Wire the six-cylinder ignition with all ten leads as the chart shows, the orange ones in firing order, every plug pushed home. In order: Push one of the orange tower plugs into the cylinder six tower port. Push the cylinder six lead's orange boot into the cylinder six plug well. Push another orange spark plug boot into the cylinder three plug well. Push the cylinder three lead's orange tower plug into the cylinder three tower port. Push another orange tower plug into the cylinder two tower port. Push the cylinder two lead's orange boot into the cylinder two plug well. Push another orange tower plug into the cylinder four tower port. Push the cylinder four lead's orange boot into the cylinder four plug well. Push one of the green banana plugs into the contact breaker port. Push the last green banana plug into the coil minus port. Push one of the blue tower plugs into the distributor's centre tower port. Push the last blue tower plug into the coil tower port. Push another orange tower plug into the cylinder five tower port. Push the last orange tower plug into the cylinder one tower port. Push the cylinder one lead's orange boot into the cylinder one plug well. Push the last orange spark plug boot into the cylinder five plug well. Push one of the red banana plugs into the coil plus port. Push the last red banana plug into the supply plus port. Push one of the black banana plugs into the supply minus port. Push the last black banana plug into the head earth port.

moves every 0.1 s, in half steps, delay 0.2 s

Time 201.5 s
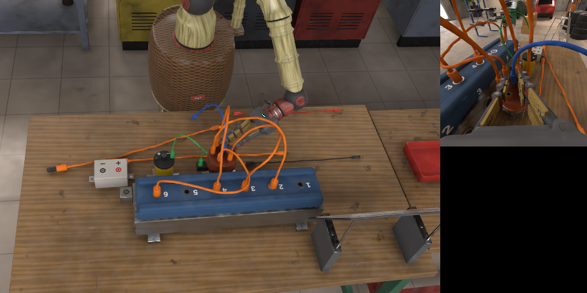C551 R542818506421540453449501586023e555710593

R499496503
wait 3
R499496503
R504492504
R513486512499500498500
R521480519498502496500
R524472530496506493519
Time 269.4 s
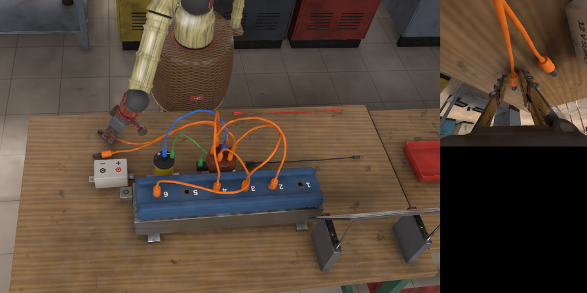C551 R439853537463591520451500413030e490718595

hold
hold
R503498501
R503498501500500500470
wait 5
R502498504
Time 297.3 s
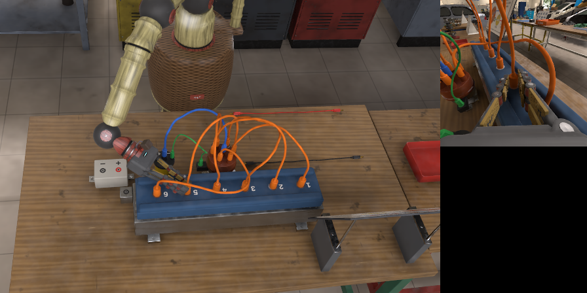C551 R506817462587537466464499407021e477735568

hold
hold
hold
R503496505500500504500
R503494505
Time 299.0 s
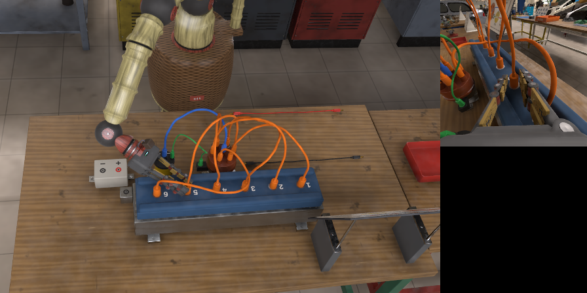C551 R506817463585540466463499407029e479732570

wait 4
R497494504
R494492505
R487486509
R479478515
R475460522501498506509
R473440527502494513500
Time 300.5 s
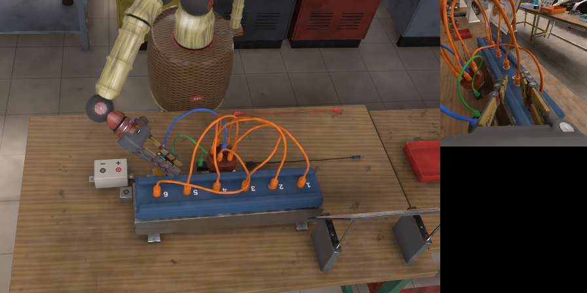C551 R498802470581550469467496406030e479715579

R509398585507484541500
R518416598507484541500
R527436607507484541500
R536462616507484541500
R542486620508486543500
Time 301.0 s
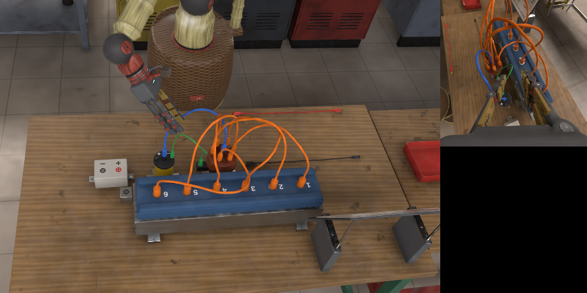C551 R498772492557580481482490402038e492691601

R549510621508486543500
R554530616509484540500
R556548611509484540500
R557562604509486540500
R556570597508486538500
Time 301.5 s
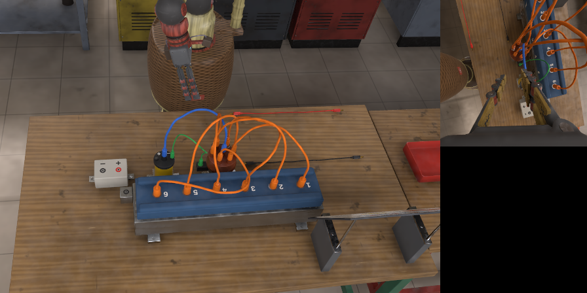C551 R509771523524597491499491400038e507680630

R556576593506488535500
R557580588505490527500
R557582583505492518500
R557586579504496512500
R558590576
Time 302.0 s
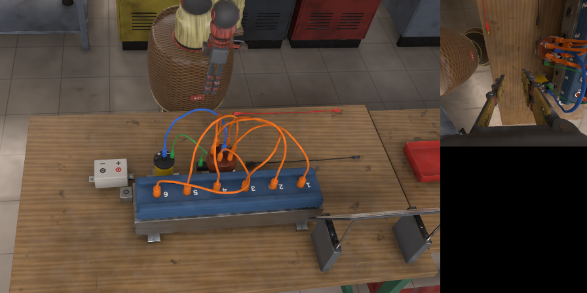C551 R525791549490599497512498401038e511680645

R560592571
R563594567
R566594561
R569594553
R568590542
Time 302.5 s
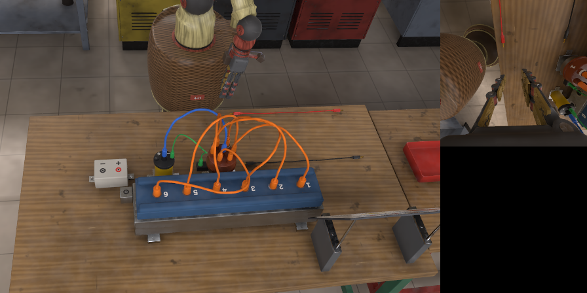C551 R540813567483598497514500401038e514684644

R560586530
R546574520
R530560510
R515542504
R506526499
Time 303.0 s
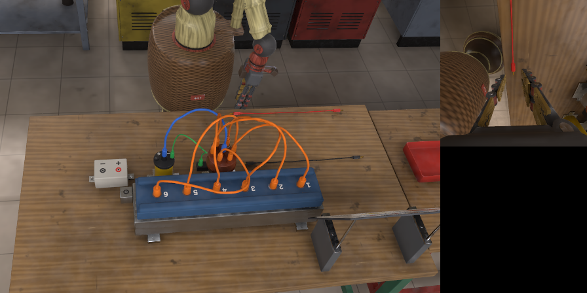C551 R558840579483598497514500401038e526692632

R500512500501500497500
hold
R498498501
R498498501
hold
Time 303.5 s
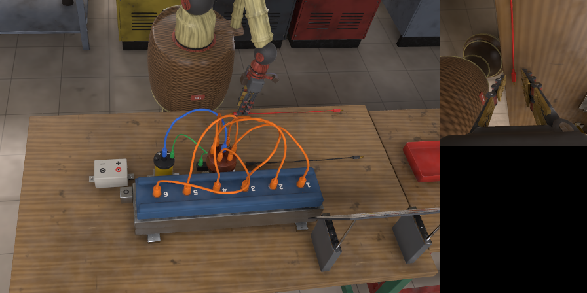C551 R561848579484599498514500401038e530696628

hold
hold
hold
R496498500
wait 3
R496498502500500500482
R496502502
R495506503499502498500
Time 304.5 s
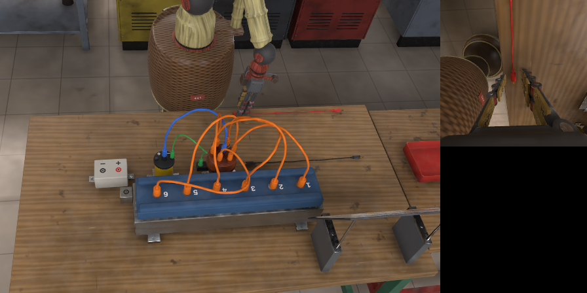C551 R560848579484599498514500401038e530696628

R495508503
R495508503
R496508500
R496508500
R496508502
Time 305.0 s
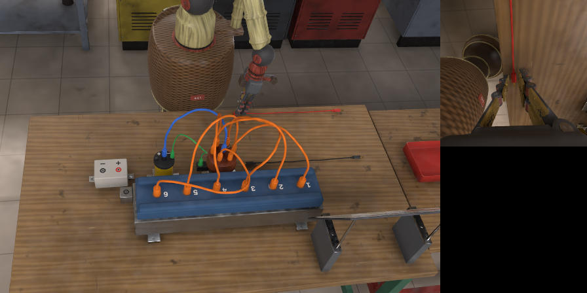C551 R560850579485599498513500401020e530697627

R499506503
R499506503
R498508501
R498508501
R498508501
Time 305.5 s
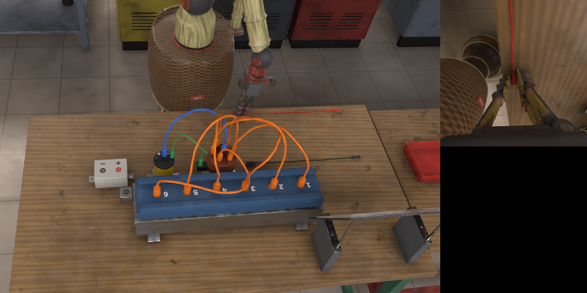C551 R560853579485599498513500401020e531698625

R498496501
R497496504
hold
hold
hold
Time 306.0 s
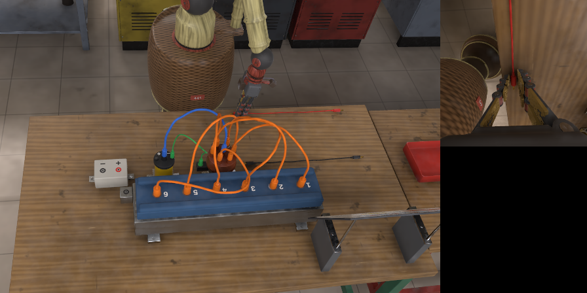C551 R560854579485599498513500401020e532699625

hold
R498498501
R498498501499500498480
hold
hold
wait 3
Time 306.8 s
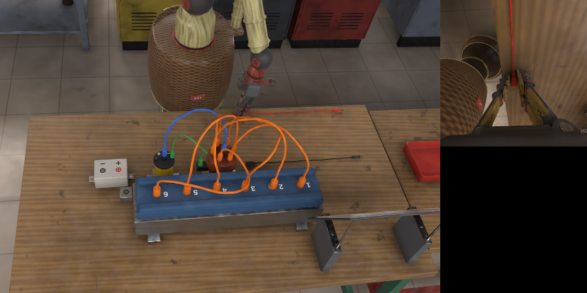C551 R560854579486599498513499401020e532699625

hold
hold
R498500501
hold
hold
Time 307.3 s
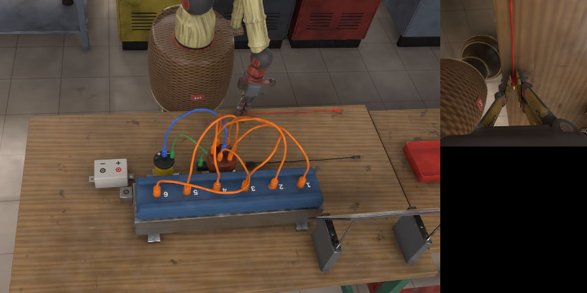C551 R559854579485599498513500401013e532698625

hold
R498492501
R497484499
R492468497499502498500
R486456489499502494500
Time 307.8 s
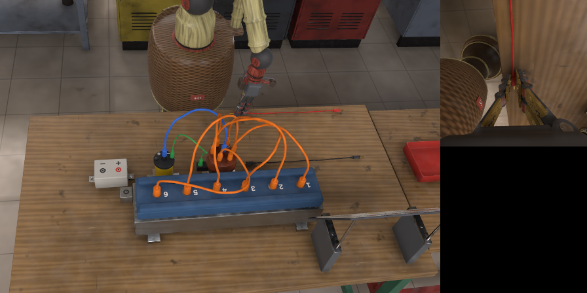C551 R559854579485599498513500401012e531698625

R468450476499504485500
R448450463497506477500
R432456454495508471500
R423466449494508470500
R420472448494506470500
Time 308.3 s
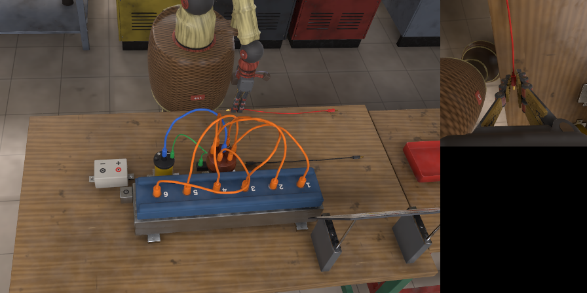C551 R553843574497600497510497401011e521692632

R418474449494506470500
R416474453493508468500
R414474454493508468500
R410474451495508467500
R407474448495508464500
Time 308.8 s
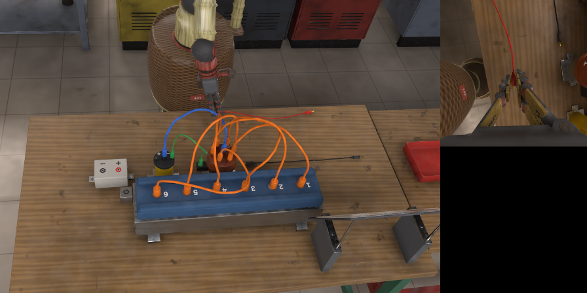C551 R532835560529595492500491400011e510692636

R401472440493510459500
R393470435492512457500
R392468433494510456500
R397468433494510456500
R408470432494510456500
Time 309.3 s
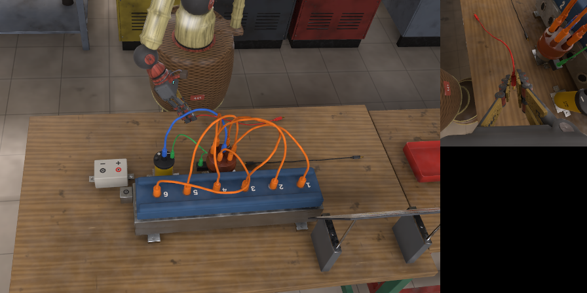C551 R506828543561577482487488402011e496700622

R417470432493510459500
R426470428493510459500
R434468421493512459500
R449470416494510461500
R467472412494510461500
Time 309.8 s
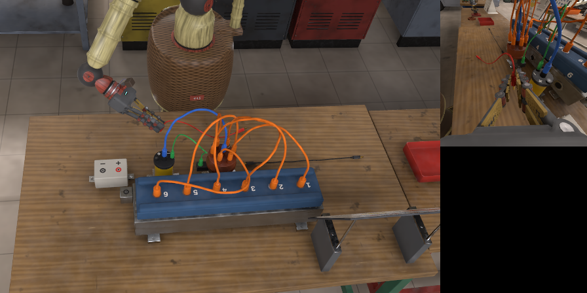C551 R482820526583549473475490404011e470715603

R491482420496510466500
R513494437496508475500
R529504459497504486500
R533512477
R528512488
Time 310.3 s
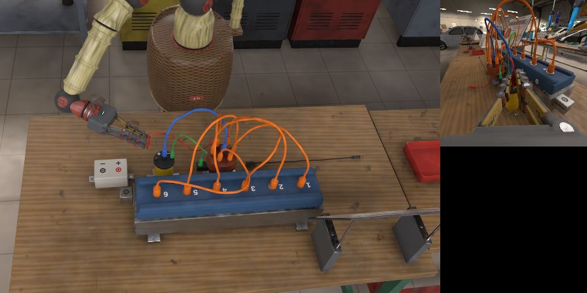C551 R472814502592516464464496407011e458733588

R521510496502500499500
R513506500
hold
hold
hold
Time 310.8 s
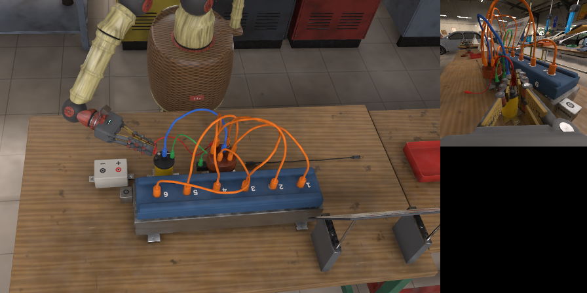C551 R477817498592513463463497407011e459736585

R503496501
Re510524511
hold
hold
hold
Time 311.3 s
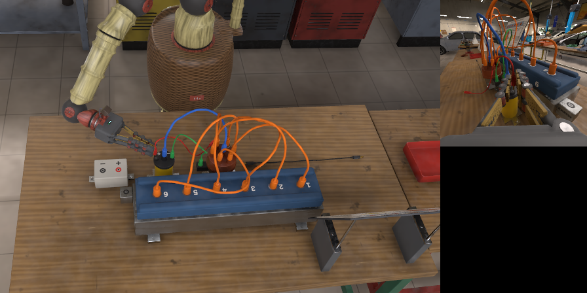C551 R477817498592513463463497407011e460737585

R502496504
hold
R504496504
hold
R504496504
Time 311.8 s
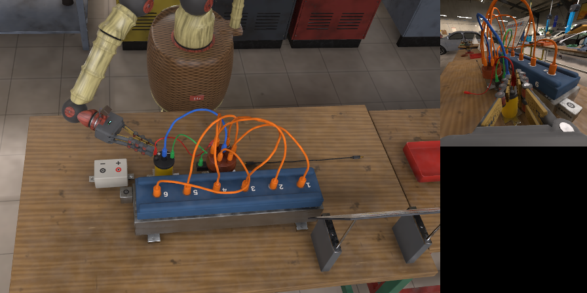C551 R478817498592513463463497407011e460737586

hold
hold
hold
hold
hold
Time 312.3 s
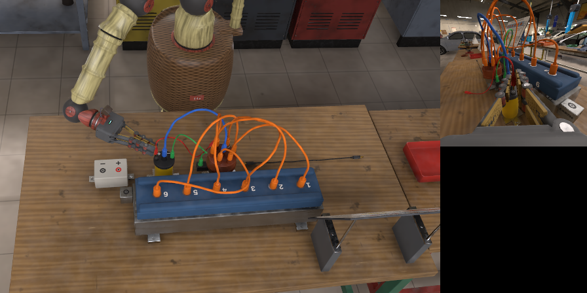C551 R478817498592513463463497407011e461737586

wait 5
R502500504
R500502504
R500502504501502497500
R502502504
R505502502
R507502501
R507504501
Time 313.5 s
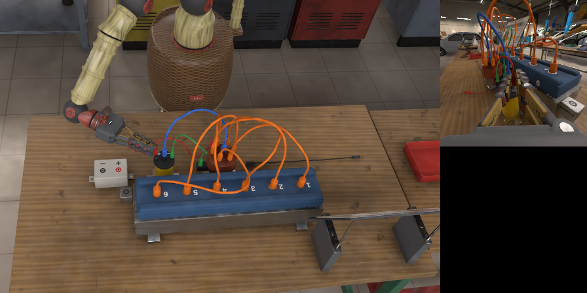C551 R478819499592512463462498407011e460738586

R504504503
R501506502
R499506503
R502508504
R502510504
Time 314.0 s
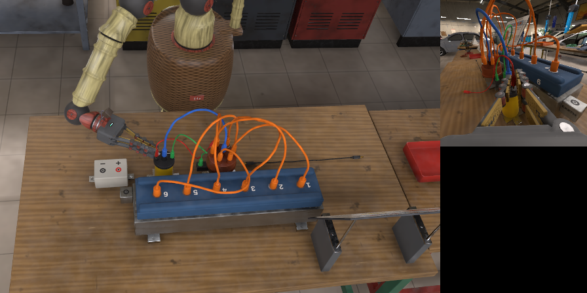C551 R479821498592512463463498407011e460739585

R502512504
R502510504
R502510504
R502512504
R502514504
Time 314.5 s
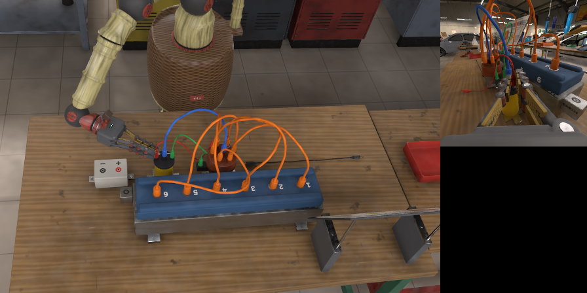C551 R479822498592511463463498407011e459741584

R504514503502500504500
R504510503
R504510503
R504514503
R504516503
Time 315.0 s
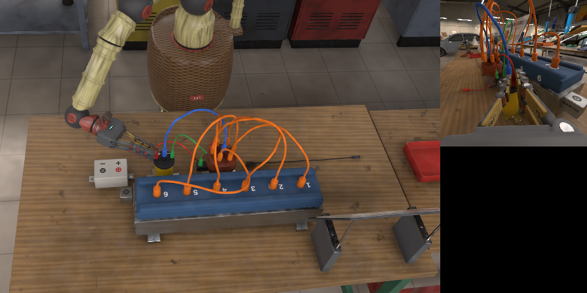C551 R478824498592511463463498407011e459742584

R501498502500500500500
R503498501502500504500
hold
hold
hold
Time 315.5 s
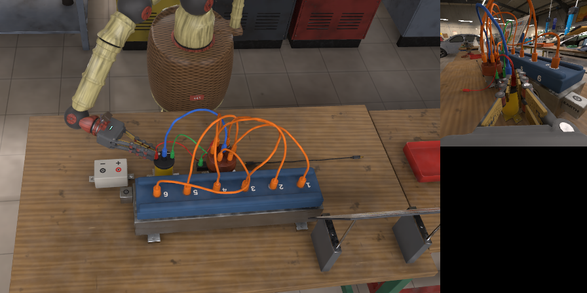C551 R478824498592511463463498407011e459742584

hold
R502498504
hold
R502496504
hold
R502494504
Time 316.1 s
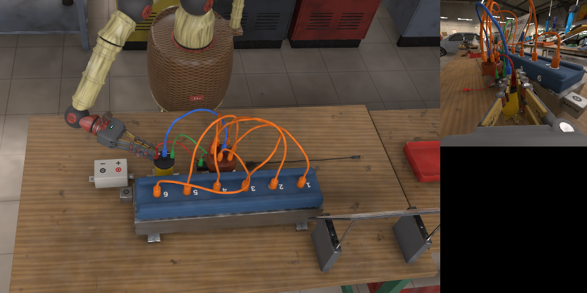C551 R478824498592512463463498407011e459741584

hold
hold
R502494504500500500510
R502494504500500500508
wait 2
R501496502
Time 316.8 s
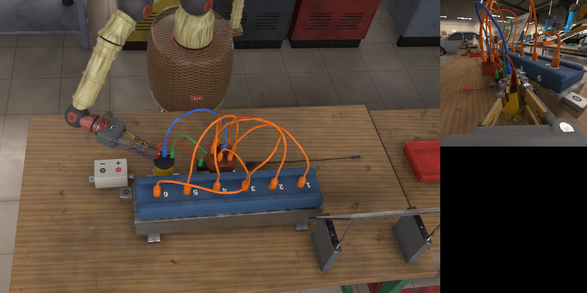C551 R479824498592513463463498407011e459741584

hold
hold
hold
hold
hold
